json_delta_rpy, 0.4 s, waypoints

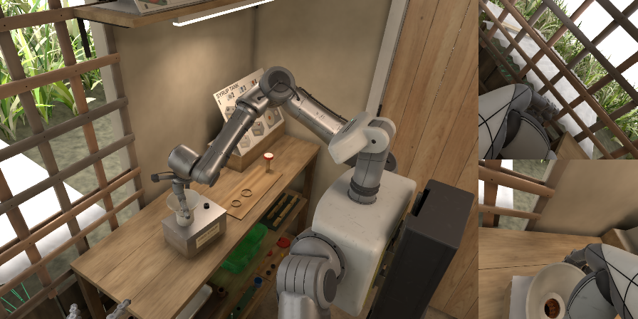R 563 138 981, -14 11 -98, 78 -59 -18, 104, tips 6 -29 125, 25 125 128, 7 122 130, -12 122 126. L 448 517 986, 66 -72 -21, -70 -70 16, 104, tips 9 10 133, 25 -112 135, 7 -113 135, -11 -113 131. Base. Camera -96 691 1728, 51 -66 -56, -79 -61 1

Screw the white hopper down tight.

{"right": {"position": {"x": -5.8, "y": 1.3, "z": 1.4}, "rotation": {"roll": -0.2, "pitch": 0.1, "yaw": 26.6}, "thumb": {"thumb_x": 0.1, "thumb_y": 5.2, "thumb_z": 1.4}, "index": {"index_x": 0.4, "index_y": -2.9, "index_z": 1.1}, "middle": {"middle_x": -0.1, "middle_y": 0.2, "middle_z": -0.7}, "ring": {"ring_x": 0.1, "ring_y": 0.7, "ring_z": -0.2}}, "left": {"position": {"x": -0.1, "y": -0.5, "z": 0.3}, "rotation": {"roll": -0.1, "pitch": -0.5, "yaw": -0.3}}, "base": {"forward": 0.1, "left": 0.2, "turn_left": 0.0}}
